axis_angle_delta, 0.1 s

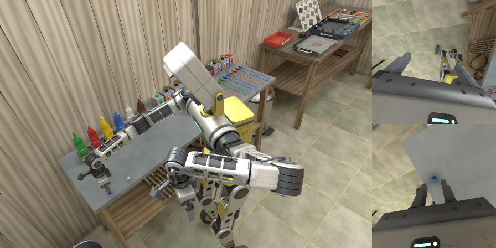R 588 -120 51, 0 0 -100, 19 -98 0, 36. L 302 317 361, 0 0 -100, 0 -100 0, 110. Base. Camera 404 767 1095, -23 -72 -65, -92 37 -9

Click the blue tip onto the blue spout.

right position: 0.0 0.0 -2.1
left position: 0.0 0.0 0.0
base: 0.0 0.0 0.0
